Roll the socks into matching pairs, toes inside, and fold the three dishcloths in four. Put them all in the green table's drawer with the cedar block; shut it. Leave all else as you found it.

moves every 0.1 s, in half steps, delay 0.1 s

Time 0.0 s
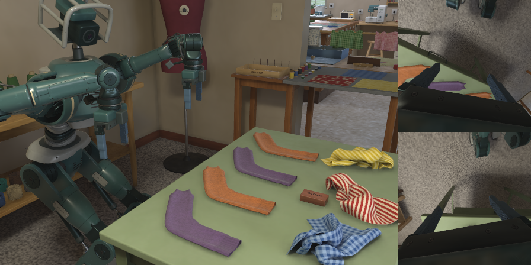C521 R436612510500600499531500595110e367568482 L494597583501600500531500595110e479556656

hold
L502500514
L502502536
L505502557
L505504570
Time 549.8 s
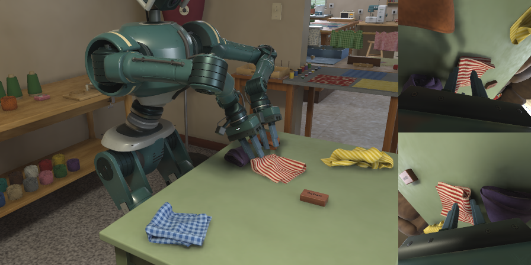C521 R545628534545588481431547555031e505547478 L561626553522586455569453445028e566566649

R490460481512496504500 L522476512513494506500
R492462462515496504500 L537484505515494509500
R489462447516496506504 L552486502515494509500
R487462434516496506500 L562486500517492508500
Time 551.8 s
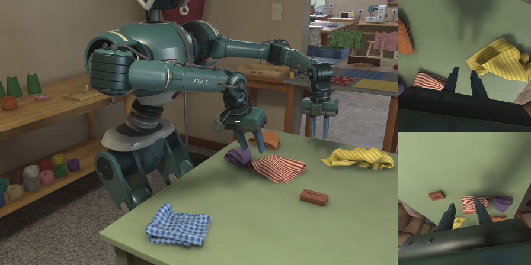C521 R536606492530593522420512559044e456539442 L602623552507600497586493449031e576561625

L516566495502498503500
L509554496
L506540498
L504532499
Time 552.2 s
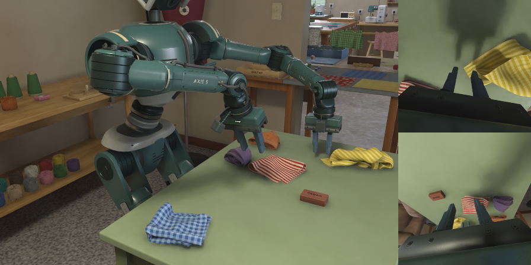C521 R536606492530593522420512559044e456539442 L604635551505600498586495450031e576566621

L503526498
L502520499
L502512499
hold
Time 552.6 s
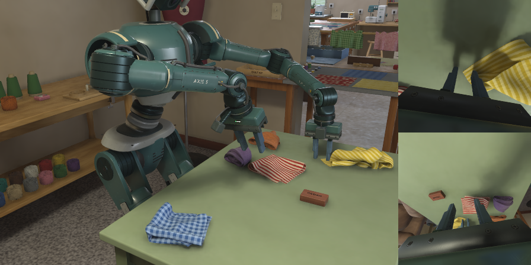C521 R536606492530593522420512559044e456539442 L605639551505600498586495450031e575567620

hold
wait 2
L500500500500500500469
hold
hold
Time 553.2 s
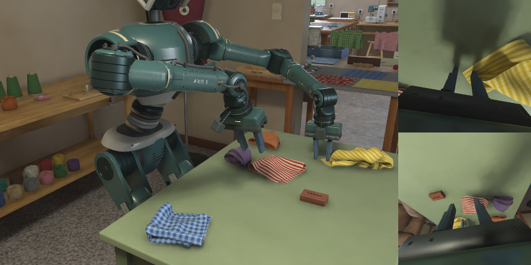C521 R536606492530593522420512559044e456539442 L605639551505600498586495450021e575568620

hold
hold
hold
hold
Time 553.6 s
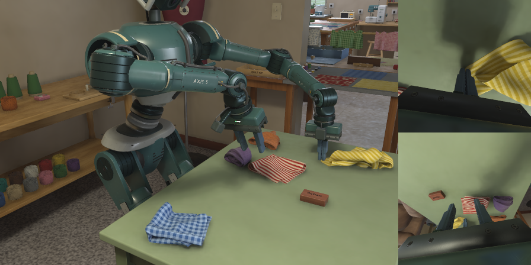C521 R536606492530593522420512559044e456539442 L605639551505600498586495450001e575568620

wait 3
L503488501
L506472498
L509458496
L509452496
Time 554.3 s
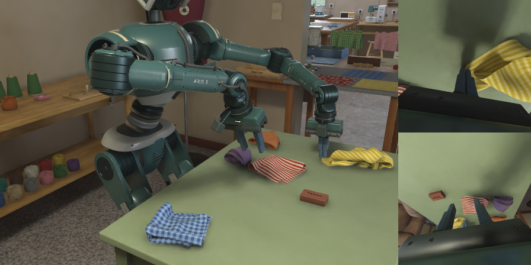C521 R536606492530593522420512559044e456539442 L606634550505600498586494450001e576566620

L511450498
L512446497
L512444497499504498500
L514440496499508498500
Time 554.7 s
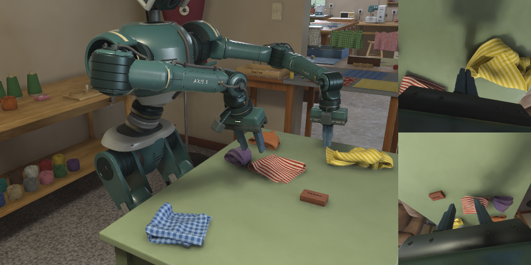C521 R536606492530593522420512559044e456539442 L608623550506600497586494449001e577561620

L516436495498510497500
L519432492498510497500
L519428492499510496500
L517428493499512496500
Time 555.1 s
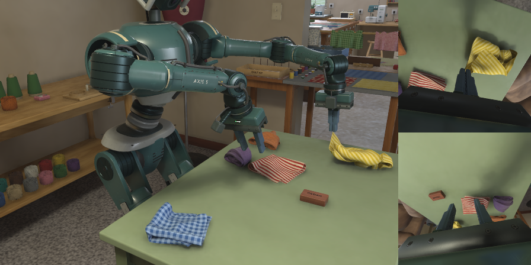C521 R536606492530593522420512559044e456539442 L612608549508600496582491443001e577555620

L516426495497512495500
L514424496497510495500
L512424497499510496500
R500500500500498500500 L509426496499512496500
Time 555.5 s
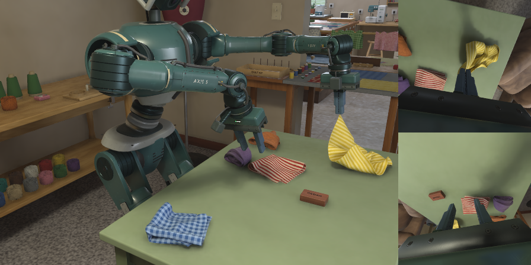C521 R536606492530593522420512559044e456539442 L615593548511599494576488437001e578549619

R501500502504496499500 L502426496498518497500e499464498
R501498502509494496500 L496428498496524498500e498464501
R503496501514492496500 L491424497495528496500
R503494498514490496500 L488420496495530496500
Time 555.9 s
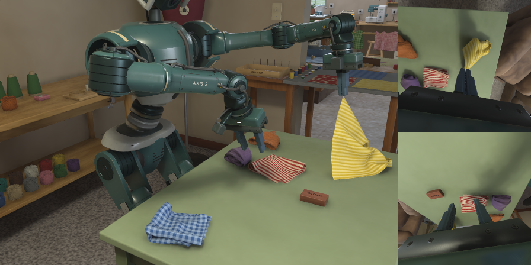C521 R536606493531591529418509556044e454541441 L614577547512599489565484426001e577542619

R505492497512490497500 L484418494496530498500
R505492497512492497500 L479418494494530499500
R507492496512492497500 L476422492496528498500
R507492496514492496500e494506499 L476426492496528498500
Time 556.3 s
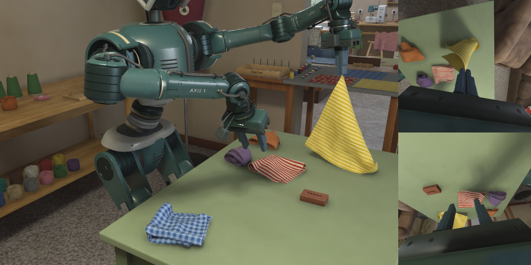C521 R537605492530587540415506552044e452544440 L610559546511598484547480414000e576536618

R507490493514492496500e497508499 L475436490496530498500
R507490493512492497500 L476444492496528498500
R504494495 L484468494497518499500
R501498497502498499500 L493490497
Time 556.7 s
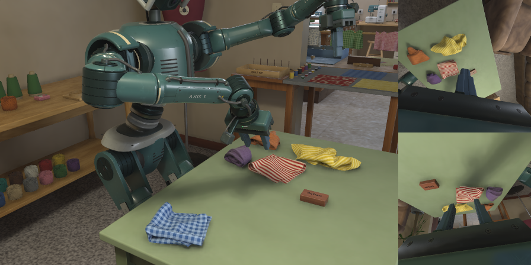C521 R538603491530582548412504547044e451546440 L605548544509597479530478407000e576531617

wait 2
L500500500
hold
L499508503500500500510
L494526509503496501507
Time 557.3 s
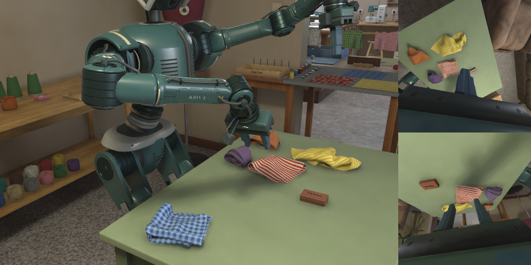C521 R538603491530582548412504547044e451546440 L605549544509597479530478407000e576531617

L489544517504494502509
L487556523505494504500
L483566525505494504507
L483574528505494504500
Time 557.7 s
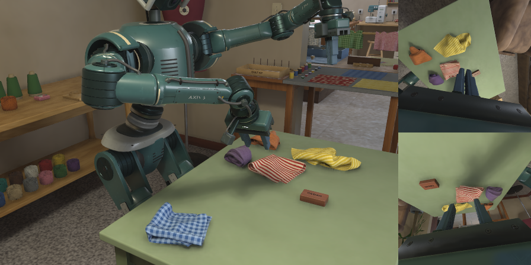C521 R538603491530582548412504547044e451546440 L602560549508598483534481408004e576537623

L481578529505494504510
L480582532505492504500
L479586533504492502511
L479588533504494502500
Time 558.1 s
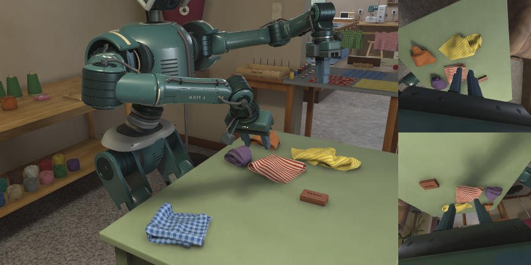C521 R538603491530582548412504547044e451546440 L598577555506599486540485409018e575545632

L477592534507494503503
L479590533505494504500
L479592533505494504504
L479592533505494504500
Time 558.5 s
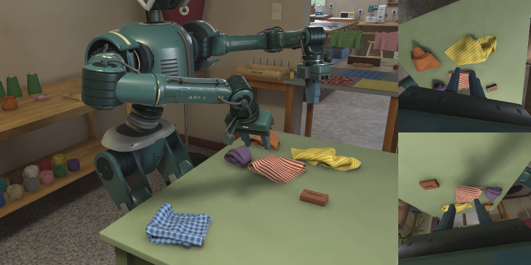C521 R538603491530582548412504547044e451546440 L594597562505599490544489411025e573552640

L479588530504494502504
L481584529504494502500e488518525
L482580527507494503503
L482574524507494503500
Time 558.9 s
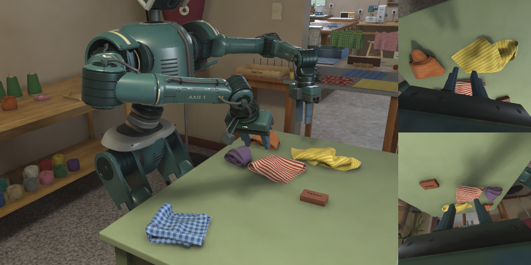C521 R538603491530582548412504547044e451545440 L590615568503600494548493412032e570557644

L485570522504492502504
L489560519504492502500
L491554515504494502500
L492550510
